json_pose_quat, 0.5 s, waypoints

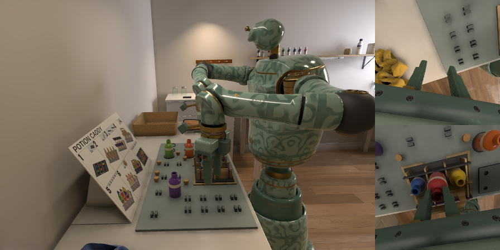R 398 116 169, 1 0 -100, -1 -100 0, 22. L 401 449 183, 0 0 -100, -58 -82 0, 42. Base. Camera 470 970 496, -1 -95 -30, -100 1 -3
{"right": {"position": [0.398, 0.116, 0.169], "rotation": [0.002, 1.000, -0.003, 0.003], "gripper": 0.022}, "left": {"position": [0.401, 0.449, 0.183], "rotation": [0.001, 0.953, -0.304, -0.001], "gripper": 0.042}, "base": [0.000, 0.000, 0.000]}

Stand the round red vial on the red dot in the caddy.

{"right": {"position": [0.390, 0.117, 0.156], "gripper": 0.000}}
